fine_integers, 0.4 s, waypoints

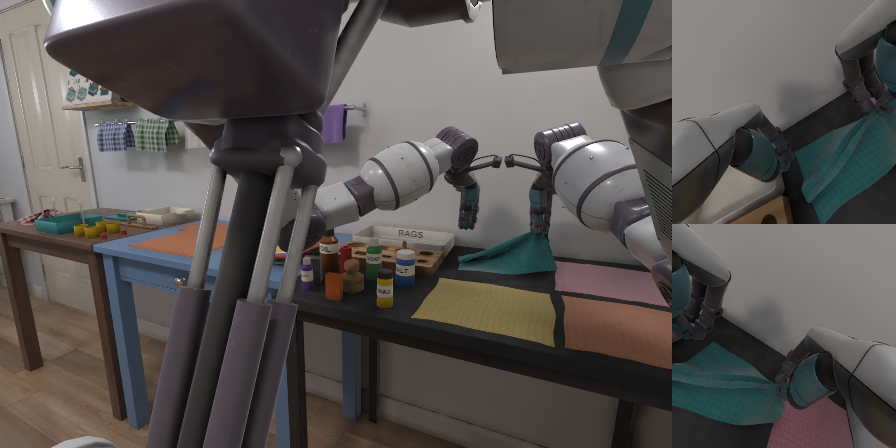R 838 -201 901, 4 -1 -100, 100 0 4, 0, tips 22 51 152, 31 68 154, 6 63 153. L 837 -20 899, 4 -1 -100, -100 0 -4, 0, tips 20 -57 151, 33 -64 154, 5 -62 153. Base. Camera -241 -165 1120, 86 46 -21, 47 -88 -1
83792,-20055,90121,22042,21959,343,0,2197,5072,15212,3104,6805,15414,607,6349,15272,83672,-2003,89853,-22097,22043,-480,0,2016,-5726,15057,3251,-6433,15409,543,-6215,15266,0,0,0

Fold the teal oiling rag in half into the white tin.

83896,-20087,91021,22016,21931,387,0,2513,7632,14106,2924,5008,14607,594,5914,14959,83676,-1998,90853,-22065,22026,-473,0,2509,-7772,14133,2905,-4672,14605,619,-5644,14961,-7,0,2
